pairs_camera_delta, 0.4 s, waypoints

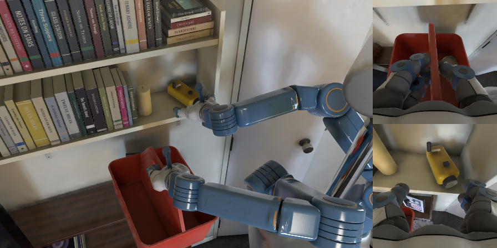R 24 -59 1041, -35 -22 91, 92 -27 29, 89, tips 0 -57 116, 15 55 118, -15 56 117. L -69 140 922, -34 -8 94, 91 -28 31, 2, tips 0 12 115, 15 -14 116, -15 -9 120. Camera 1182, 0 -72 -69

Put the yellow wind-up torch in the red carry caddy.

R: position x=-9 y=-21 z=+58 rotation rx=+3.6 ry=+2.3 rz=+4.3 grip=+1 thumb thumb_x=+0 thumb_y=+0 thumb_z=+0 index index_x=+0 index_y=+0 index_z=+0 middle middle_x=+0 middle_y=+0 middle_z=+0 | L: position x=+1 y=-1 z=-2 rotation rx=+0.3 ry=-0.1 rz=+0.1 grip=-2 thumb thumb_x=+0 thumb_y=-23 thumb_z=-21 index index_x=-2 index_y=+16 index_z=-11 middle middle_x=+3 middle_y=+16 middle_z=-10
